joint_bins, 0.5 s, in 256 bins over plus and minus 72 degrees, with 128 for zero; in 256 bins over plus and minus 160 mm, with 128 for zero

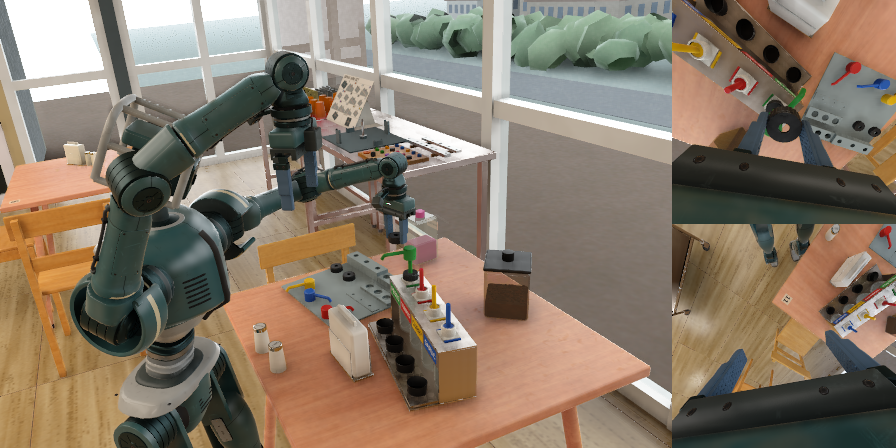R joints 154 7 -125 52 -27 115 -141, 406 -94 1466, 0 0 -100, 0 100 0, 110. L joints 86 72 -69 88 88 -107 73, 445 461 1132, 0 1 -100, -84 55 1, 44. Torso joints 481. Base. Camera 788 -996 1804, -31 87 -38, 95 30 -8

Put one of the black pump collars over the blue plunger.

128 128 128 129 128 127 128 255 133 96 126 112 124 126 175 95 129 128 128 128
